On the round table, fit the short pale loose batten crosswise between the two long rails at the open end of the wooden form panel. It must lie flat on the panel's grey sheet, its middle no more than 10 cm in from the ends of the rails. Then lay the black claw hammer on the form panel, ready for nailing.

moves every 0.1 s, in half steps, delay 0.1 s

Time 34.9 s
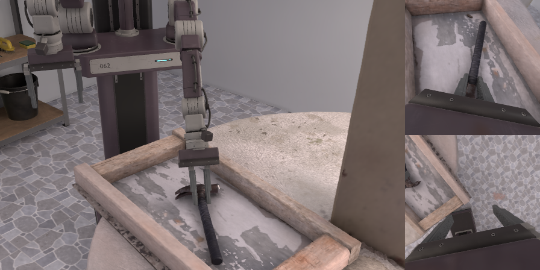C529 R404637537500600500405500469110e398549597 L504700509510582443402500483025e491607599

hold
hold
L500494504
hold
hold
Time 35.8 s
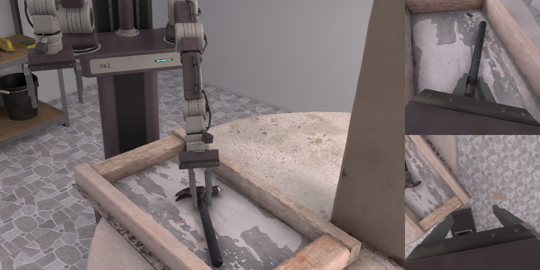C529 R404637537500600500405500469110e398549597 L504700508510582443402500482045e491608599

L499480507
L499462507
L499440513
L498424520
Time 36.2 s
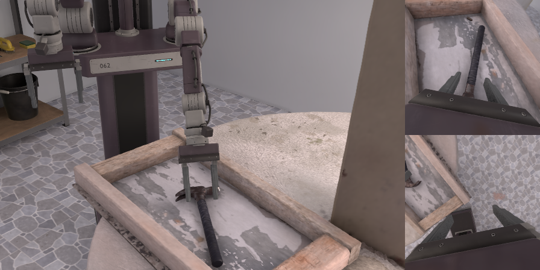C529 R404637537500600500405500469110e398549597 L504695509510582443402500482065e491603599

L495414526
L494416528
L496430523
L499448518
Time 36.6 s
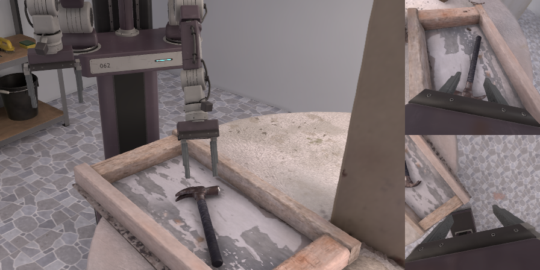C529 R404637537500600500405500469110e398549597 L503678514510581443402500482065e490585602

L498470512
hold
hold
hold
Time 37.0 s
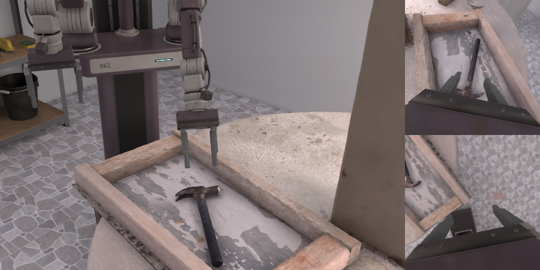C529 R404637537500600500405500469110e398549597 L503673515510582443402500482065e490578605

hold
hold
L502500504
hold
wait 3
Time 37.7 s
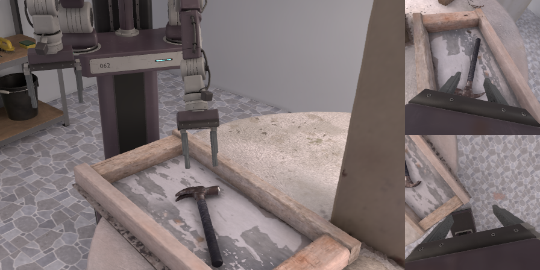C529 R404637537500600500405500469110e398549597 L503673515510582444402500482065e490578605

hold
hold
hold
hold
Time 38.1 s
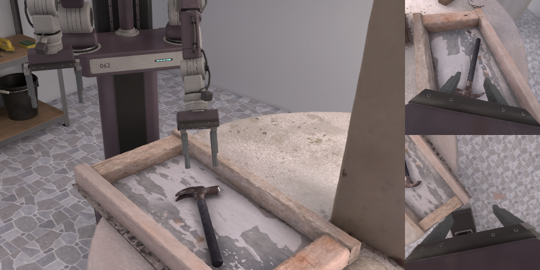C529 R404637537500600500405500469110e398549597 L503673515510582444402500482065e490578605

hold
hold
hold
hold
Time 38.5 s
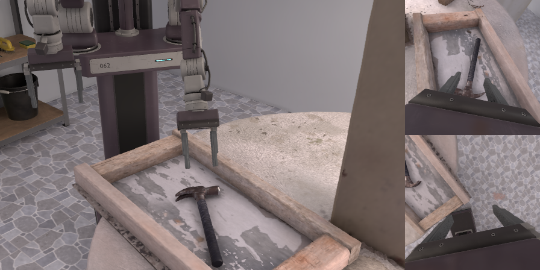C529 R404637537500600500405500469110e398549597 L503673515510582444402500482065e490578605

done
